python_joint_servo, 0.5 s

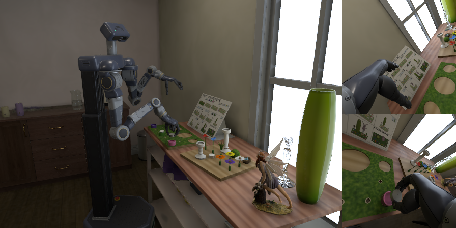R joints 8 9 -54 106 -20 -88 47, 407 -20 95, 0 -1 -100, 100 -7 0, 30, tips 15 23 124, 24 68 125, 7 68 125, -10 43 56, -22 42 51. L joints 91 44 -56 135 59 -85 8, 401 301 333, 34 -4 -94, -93 11 -34, 96, tips 15 12 123, 21 -106 124, 4 -106 125, -13 -107 122, -28 -104 102. Torso joints 651. Base. Camera 543 -1574 638, -9 96 -25, 100 9 -2
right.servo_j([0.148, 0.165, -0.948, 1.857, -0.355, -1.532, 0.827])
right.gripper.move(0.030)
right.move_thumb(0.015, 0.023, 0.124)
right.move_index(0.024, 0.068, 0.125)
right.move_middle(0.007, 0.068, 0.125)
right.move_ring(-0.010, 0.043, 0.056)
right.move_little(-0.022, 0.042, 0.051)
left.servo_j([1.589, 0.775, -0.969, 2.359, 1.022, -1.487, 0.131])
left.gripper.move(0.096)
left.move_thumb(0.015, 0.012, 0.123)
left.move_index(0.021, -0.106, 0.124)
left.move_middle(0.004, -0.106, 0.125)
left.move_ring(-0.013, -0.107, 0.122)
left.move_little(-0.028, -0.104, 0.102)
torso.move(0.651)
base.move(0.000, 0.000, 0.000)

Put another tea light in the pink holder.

right.servo_j([0.155, 0.126, -0.950, 1.827, -0.384, -1.471, 0.838])
right.gripper.move(0.015)
right.move_thumb(0.016, 0.035, 0.122)
right.move_index(0.023, 0.061, 0.123)
right.move_middle(0.006, 0.062, 0.123)
right.move_ring(-0.010, 0.042, 0.056)
right.move_little(-0.021, 0.041, 0.051)
